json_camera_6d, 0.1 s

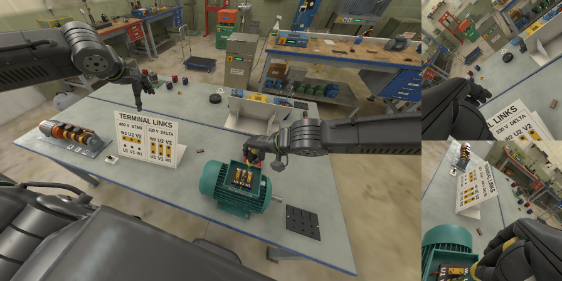R 138 60 481, -2 66 75, -64 -58 50, 19, tips 16 23 104, 17 52 105, 3 56 105, -11 46 100, -23 50 92. L -220 -139 476, 0 65 76, -12 76 -64, 81, tips 13 10 103, 18 -89 104, 3 -90 105, -11 -90 102, -24 -88 86. Base. Camera 802, 0 -64 -77
{"right": {"position": [0.138, 0.060, 0.481], "rotation": [-0.768, 0.473, -0.432, -0.640, -0.584, 0.499], "gripper": 0.019, "thumb": [0.016, 0.023, 0.104], "index": [0.017, 0.052, 0.105], "middle": [0.003, 0.056, 0.105], "ring": [-0.011, 0.046, 0.100], "little": [-0.023, 0.050, 0.092]}, "left": {"position": [-0.220, -0.139, 0.476], "rotation": [0.992, 0.096, -0.080, -0.125, 0.758, -0.641], "gripper": 0.081, "thumb": [0.013, 0.010, 0.103], "index": [0.018, -0.089, 0.104], "middle": [0.003, -0.090, 0.105], "ring": [-0.011, -0.090, 0.102], "little": [-0.024, -0.088, 0.086]}, "base": [0.000, 0.000, 0.000]}

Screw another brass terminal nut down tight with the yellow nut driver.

{"right": {"position": [0.139, 0.058, 0.485], "rotation": [-0.971, 0.165, -0.170, -0.236, -0.748, 0.620], "gripper": 0.004, "thumb": [0.013, 0.049, 0.094], "index": [0.017, 0.042, 0.102], "middle": [0.004, 0.042, 0.099], "ring": [-0.010, 0.044, 0.099], "little": [-0.023, 0.050, 0.092]}, "left": {"position": [-0.217, -0.139, 0.476], "rotation": [0.992, 0.097, -0.079, -0.125, 0.758, -0.640], "gripper": 0.081, "thumb": [0.013, 0.010, 0.103], "index": [0.018, -0.089, 0.104], "middle": [0.003, -0.090, 0.105], "ring": [-0.011, -0.090, 0.102], "little": [-0.024, -0.088, 0.086]}, "base": [0.000, 0.000, 0.000]}
